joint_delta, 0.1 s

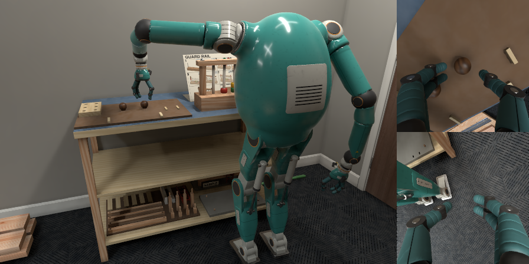R joints -33 17 -15 51 136 -15 -15, -99 -324 413, 30 13 -94, -24 -95 -21, 39, tips 0 -29 145, 12 28 147, -12 28 147. L joints 62 91 -74 83 100 -69 50, 416 543 880, 0 0 -100, -71 -70 0, 59, tips 0 39 146, 12 -37 146, -12 -37 146. Torso joints 485. Base. Camera -1053 707 1237, 89 -29 -37, -31 -95 -1

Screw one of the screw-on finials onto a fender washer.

R500500500500500500500501t500500500i500500500m500500500 L481486496493493523501499t500500500i500500500m500500500 B500500500
